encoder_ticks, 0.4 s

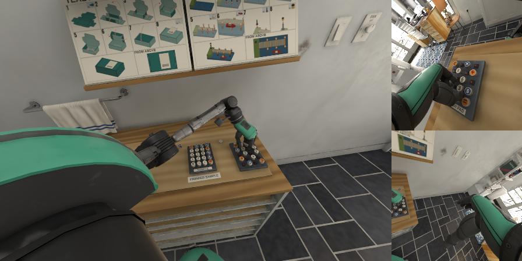R joints 130 29 -71 89 -96 106 -122, 482 -73 1281, 0 0 -100, 100 0 0, 96, tips 15 -12 123, 21 106 124, 4 106 125, -13 107 122, -28 104 102. L joints 51 33 -31 69 79 -88 -74, 559 216 798, 0 1 -100, -4 100 1, 6, tips 16 -31 124, 16 -61 126, 7 -44 67, -10 -41 59, -22 -40 54. Torso joints 224. Base. Head 43 34. Camera 129 60 1283, 51 56 -65, 67 -73 -10
3523,2380,1245,3059,959,3258,659,96,15,-12,123,21,106,124,4,106,125,-13,107,122,-28,104,102,2631,2420,1700,2828,2949,1051,1201,6,16,-31,124,16,-61,126,7,-44,67,-10,-41,59,-22,-40,54,224,0,0,2048,2537,2440

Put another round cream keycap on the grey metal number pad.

3522,2380,1245,3058,958,3257,658,96,15,-12,123,21,106,124,4,106,125,-13,107,122,-28,104,102,2631,2418,1699,2823,2948,1053,1197,0,16,-36,123,16,-56,124,7,-44,67,-10,-41,59,-22,-40,54,224,0,0,2048,2537,2440
